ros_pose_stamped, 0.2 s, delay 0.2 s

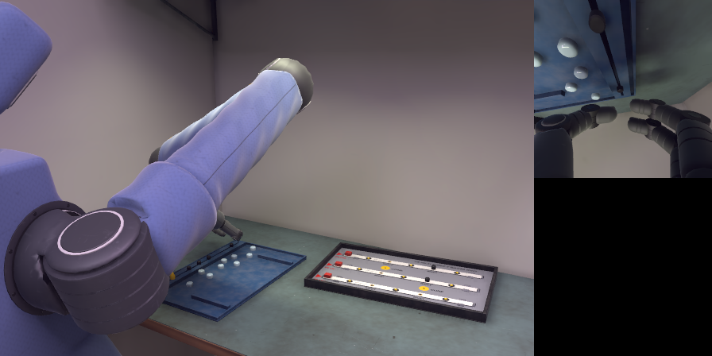R 893 71 61, 74 -11 -66, 29 94 18, 16, tips 0 -20 159, 15 19 160, -15 18 160. Base. Camera -411 -719 635, 86 44 -26, 44 -90 -3
pose: {position: {x: 0.8926, y: 0.0713, z: 0.0613}, orientation: {x: 0.173, y: 0.894, z: 0.020, w: 0.412}}
gripper: {position: 0.0163}
thumb: {thumb_x: 0.0000, thumb_y: -0.0204, thumb_z: 0.1591}
index: {index_x: 0.0152, index_y: 0.0187, index_z: 0.1601}
middle: {middle_x: -0.0152, middle_y: 0.0180, middle_z: 0.1599}
base: {forward: 0.0000, left: 0.0000, turn_left: 0.000}

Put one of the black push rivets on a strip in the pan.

pose: {position: {x: 0.8938, y: 0.0725, z: 0.0646}, orientation: {x: 0.104, y: 0.922, z: 0.045, w: 0.371}}
gripper: {position: 0.0151}
thumb: {thumb_x: 0.0000, thumb_y: -0.0194, thumb_z: 0.1581}
index: {index_x: 0.0152, index_y: 0.0186, index_z: 0.1602}
middle: {middle_x: -0.0152, middle_y: 0.0178, middle_z: 0.1600}
